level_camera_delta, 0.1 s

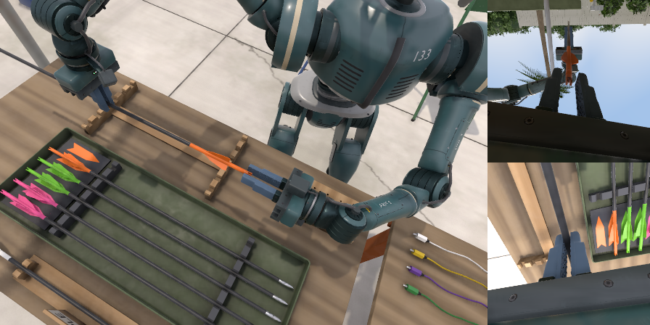R -277 500 427, 1 100 0, -47 0 -89, 7. L 58 492 252, -89 0 46, -45 -24 -86, 20. Base. Camera 1517, 8 87 49, 100 -9 0

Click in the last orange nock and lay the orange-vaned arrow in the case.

R500500500500500500493 L503500499 B500500500
